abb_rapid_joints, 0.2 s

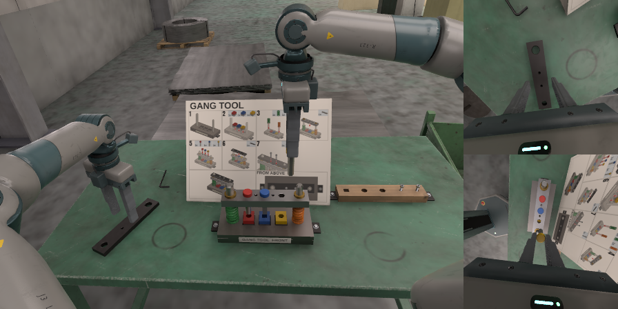R joints 123 20 -97 83 -60 99 -6, 595 -68 1105, 0 -1 -100, 94 -35 0, 23. L joints 114 35 -124 67 -64 81 -20, 736 354 911, 0 0 -100, -70 -71 0, 57. Torso joints 562. Base. Camera 45 193 1485, 82 -18 -54, -26 -96 -7
T_ROB_R: MoveAbsJ [123.3,19.6,-96.8,83.1,-59.7,98.5,-5.9], vmax, fine, tool0;
T_ROB_R: g_MoveTo 22.8;
T_ROB_L: MoveAbsJ [114.2,34.9,-123.7,66.9,-64.4,80.9,-20.3], vmax, fine, tool0;
T_ROB_L: g_MoveTo 57.3;
Set_torso [561.9];
Set_base [0.0,0.0,0.0];

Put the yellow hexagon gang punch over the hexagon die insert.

T_ROB_R: MoveAbsJ [121.5,18.1,-97.0,84.8,-60.8,95.7,-3.4], vmax, fine, tool0;
T_ROB_R: g_MoveTo 0.0;
Set_base [0.1,-0.1,0.0];
